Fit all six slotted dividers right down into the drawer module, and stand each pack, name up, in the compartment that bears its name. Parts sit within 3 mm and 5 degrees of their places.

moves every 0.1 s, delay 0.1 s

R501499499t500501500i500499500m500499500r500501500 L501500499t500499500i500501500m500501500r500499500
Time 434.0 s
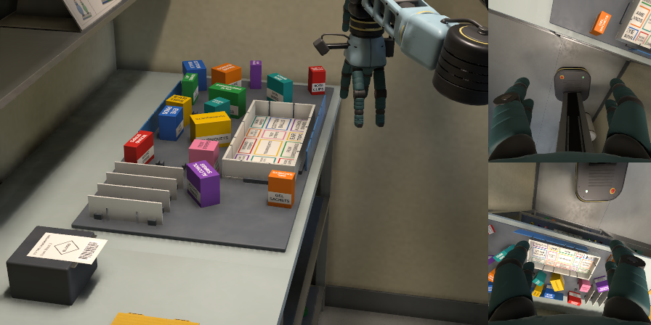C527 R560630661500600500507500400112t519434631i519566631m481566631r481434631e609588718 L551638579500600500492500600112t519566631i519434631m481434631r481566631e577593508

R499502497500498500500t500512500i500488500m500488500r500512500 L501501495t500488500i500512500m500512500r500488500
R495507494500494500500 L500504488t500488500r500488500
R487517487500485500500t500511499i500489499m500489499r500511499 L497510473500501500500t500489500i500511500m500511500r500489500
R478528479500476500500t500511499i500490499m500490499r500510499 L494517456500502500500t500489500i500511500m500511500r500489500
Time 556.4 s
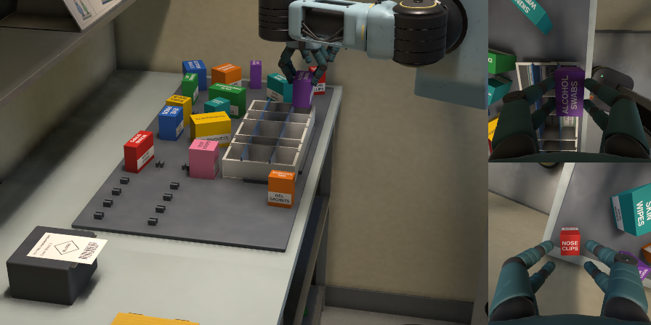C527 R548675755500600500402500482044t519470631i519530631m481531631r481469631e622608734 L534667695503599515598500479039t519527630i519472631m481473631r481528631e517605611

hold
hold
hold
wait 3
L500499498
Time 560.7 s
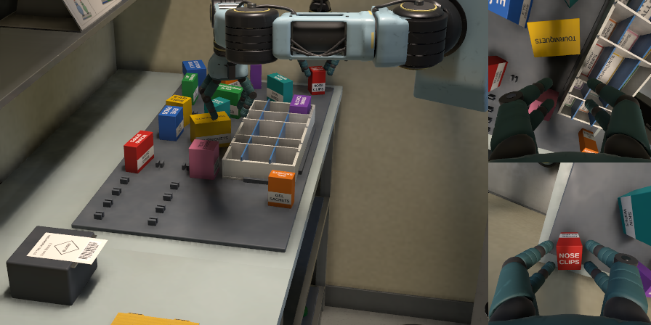C527 R548684754500600500402500482044t519470631i519530631m481531631r481469631e621612734 L487670651499600505597500523048t519532631i519468631m481468631r481532631e502604574

L444496448496484499500
L455497458497487499500
L468497469497491500500
L481498481
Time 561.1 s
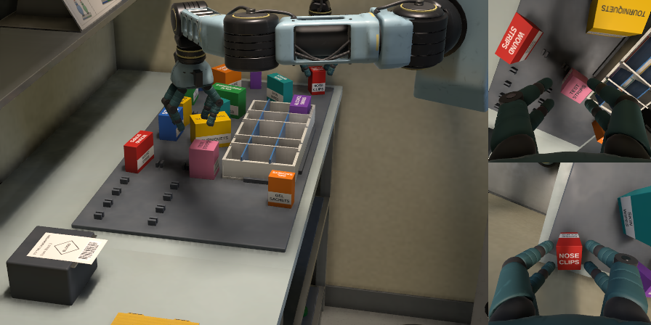C527 R548684754500600500402500482044t519470631i519530631m481531631r481469631e621612734 L469669635500600501592500540048t519532631i519468631m481468631r481532631e502604565

hold
hold
L500499498500499500500
hold
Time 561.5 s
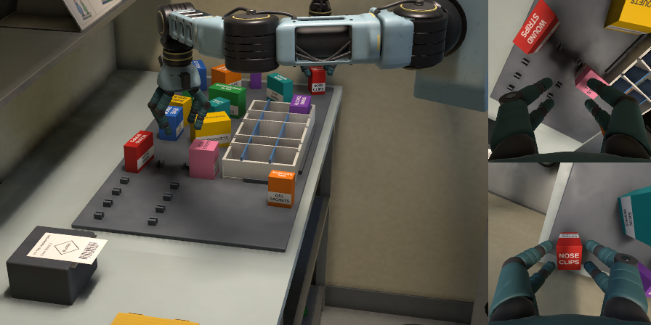C527 R548684754500600500402500482044t519470631i519530631m481531631r481469631e621612734 L465669630500600500590501543048t519532631i519468631m481468631r481532631e502603564

hold
Rt500505500i500494500m500495500r500505500
hold
R501500499t500505500m500495500r500505500
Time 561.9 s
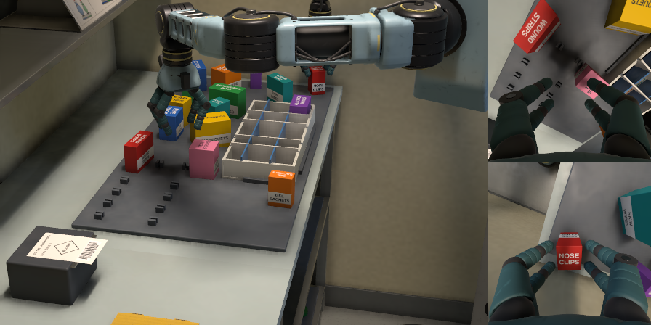C527 R548684754500600500402500482042t519471631i519529631m481530631r481470631e621612734 L465669630500600500590500544048t519532631i519468631m481468631r481532631e502603564

Rt500505500i500494500m500495500r500505500
Rt500501500i500497500m500495500r500505500
Rt500499500i500499500m500498500r500501500
Rt500504499i500493498m500496499r500505499
Rt500506498i500492497m500494498r500507498
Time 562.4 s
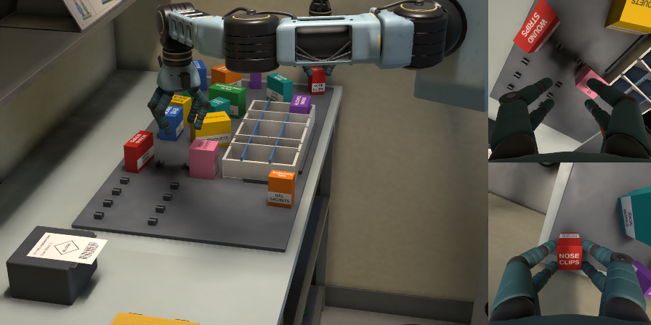C527 R548684754500600500402500482034t519475631i519525632m481525631r481475632e621612734 L465669630500600500590500544048t519532631i519468631m481468631r481532631e502603564

Rt500506499i500492498
Rt500505499r500507498
hold
Rm500494499
R501497499
R501490499
R500480497500498500500
R499462491500491500500
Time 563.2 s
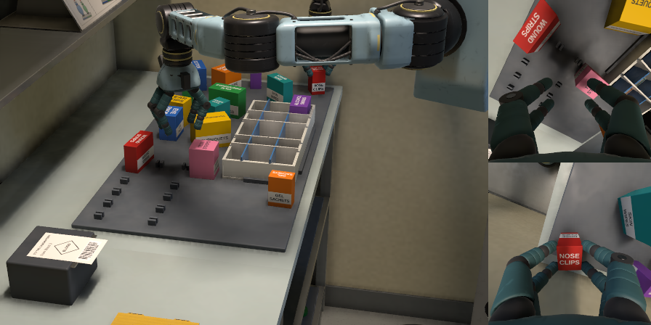C527 R548683754500600500402500482032t519476631i519524631m481524631r481476631e621612734 L465669630500600500590500544048t519532631i519468631m481468631r481532631e502603564

R497448483500482499500
R494444471500468499500e502478501
R492449459500455499500
R489464450500445499500
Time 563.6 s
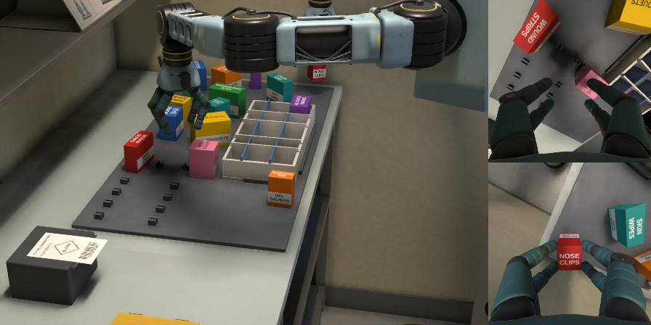C527 R547671750500600500405500468032t519476631i519524631m481524631r481476631e623607735 L465669630500600500590500544048t519532631i519468631m481468631r481532631e502603564

R488480445500439500500
R487491443500436500500
R488497442500436500500
R488498442500436500500
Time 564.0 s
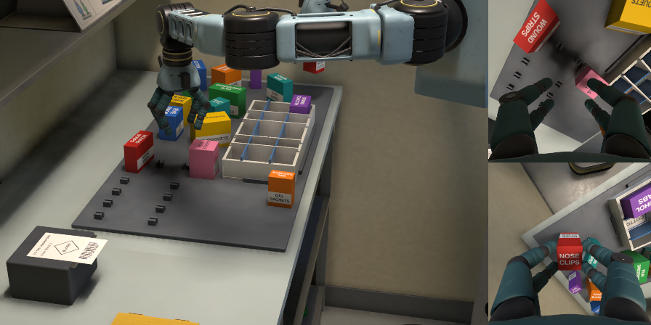C527 R544662735500600501439500420032t519476631i519524631m481524631r481476631e621604734 L465669630500600500590500544048t519532631i519468631m481468631r481532631e502602564

R488499442500435500500
R488499442500435500500e477499494
R487500442500435500500e472497492
R487500442500435500500
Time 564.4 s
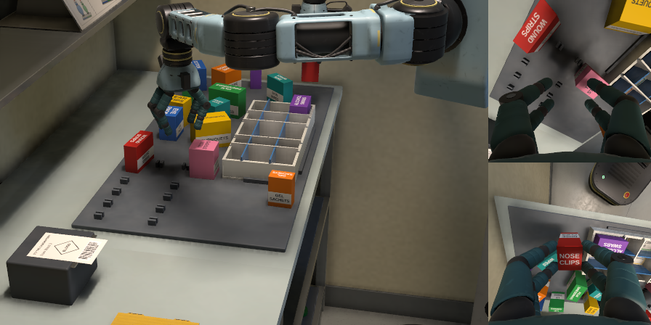C527 R540662718500600501503501400032t519476631i519524631m481524631r481476631e616604733 L465669630500600500590500544048t519532631i519468631m481468631r481532631e502602564

R488499443500436499500
R488499443500436500500
R488499443500436500500
R488500442500435500500
